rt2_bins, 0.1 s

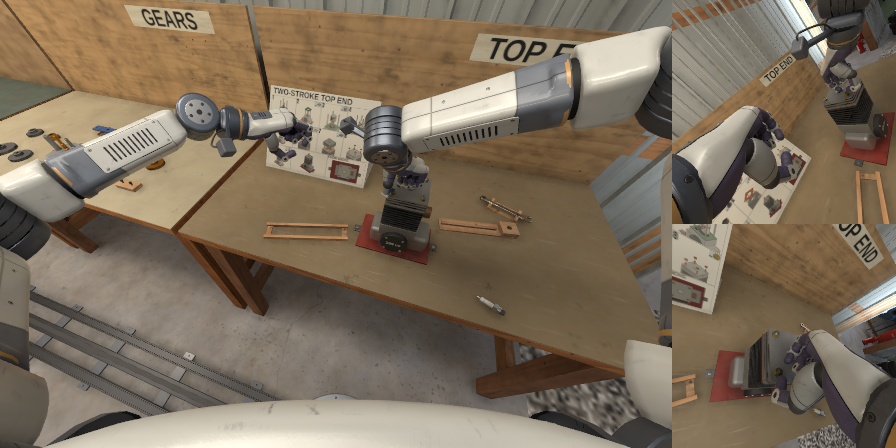R 567 -145 226, 0 -1 -100, 70 -71 0, 11, tips 17 29 107, 18 65 108, 6 44 74, -10 40 66, -21 39 60. L 639 84 292, 22 -45 -87, -39 77 -50, 10, tips 18 -29 106, 18 -65 108, 6 -44 74, -10 -40 66, -21 -39 59. Base. Head 0 50. Camera 126 0 633, 64 0 -77, 0 -100 0

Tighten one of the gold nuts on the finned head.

0 128 128 125 128 128 128 244 128 130 128 128 126 128 128 128 128 128 128 128 128 128 128 128 128 128 128 128 128 227 128 128 128 128 128 128 128 128 128 128 128 128 128 128 128 128 128 128 128 128
